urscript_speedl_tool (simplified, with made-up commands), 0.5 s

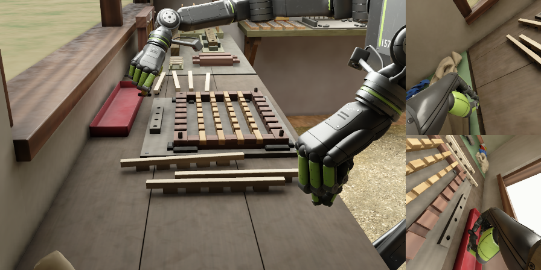R -162 325 1138, -35 94 -5, -8 -8 -99, 0, tips 18 34 106, 19 55 108, 6 44 67, -10 42 60, -21 40 54. L 158 293 522, 1 100 1, 98 -1 21, 0, tips 14 -38 123, 19 -49 125, 6 -44 68, -10 -41 60, -21 -40 55. Base. Camera 378, 0 36 93, 100 1 0

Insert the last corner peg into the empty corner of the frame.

right: speedl(in_tool([0.004, -0.033, -0.048, -0.17, 0.30, 0.40]), a=5)
right: rq_move(255)
right: set_thumb([0.000, 0.000, 0.000])
right: set_index([0.000, 0.000, 0.000])
right: set_middle([0.000, 0.000, 0.000])
right: set_ring([0.000, 0.000, 0.000])
right: set_little([0.000, 0.000, 0.000])
left: speedl(in_tool([0.000, 0.000, 0.000, 0.00, 0.00, 0.00]), a=5)
left: rq_move(255)
left: set_thumb([0.000, 0.000, 0.000])
left: set_index([0.000, 0.000, 0.000])
left: set_middle([0.000, 0.000, 0.000])
left: set_ring([0.000, 0.000, 0.000])
left: set_little([0.000, 0.000, 0.000])
set_base([0.000, 0.000, 0.000])
